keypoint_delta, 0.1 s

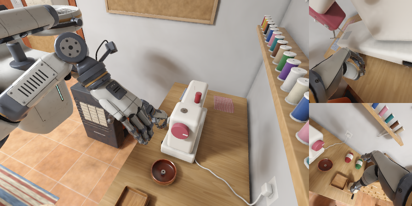R -61 322 300, 0 100 0, 92 0 -39, 96, tips 15 -12 123, 21 106 124, 4 106 125, -13 107 122, -28 104 102. L 55 735 691, 5 100 2, -89 5 -46, 13, tips 15 -33 124, 24 -60 125, 5 -61 124, -10 -41 58, -21 -40 53. Camera 774, 1 63 78, 100 -2 0

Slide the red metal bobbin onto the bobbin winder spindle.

R500500500 L500500499511500507488501495t500492498i499503499m500504499r500499498l500499499
